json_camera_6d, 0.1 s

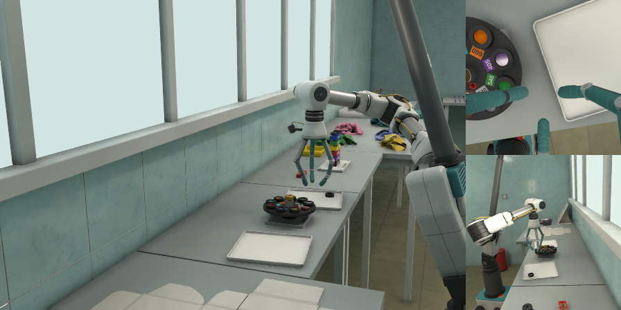R 265 87 1649, 1 98 20, 89 -10 44, 43, tips 0 -28 199, 24 14 200, -24 14 200. Base. Camera 1361, -2 -98 -21
{"arm": {"position": [0.265, 0.087, 1.649], "rotation": [-0.449, -0.176, 0.876, 0.893, -0.104, 0.437], "gripper": 0.043, "thumb": [0.000, -0.028, 0.199], "index": [0.024, 0.014, 0.200], "middle": [-0.024, 0.014, 0.200]}, "base": [0.000, 0.000, 0.000]}

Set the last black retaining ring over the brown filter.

{"arm": {"position": [0.297, 0.091, 1.707], "rotation": [-0.160, -0.200, 0.967, 0.987, -0.053, 0.153], "gripper": 0.043, "thumb": [0.000, -0.028, 0.199], "index": [0.024, 0.014, 0.199], "middle": [-0.024, 0.013, 0.200]}, "base": [0.000, 0.000, 0.000]}
